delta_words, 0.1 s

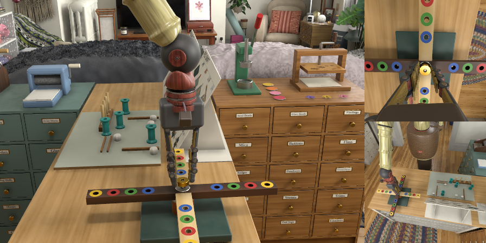R -6 453 824, 0 100 0, 99 0 14, 28. Base. Camera 574, 0 37 93, 100 1 0

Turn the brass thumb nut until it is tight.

R right 2 near 1 cw 29 close 12
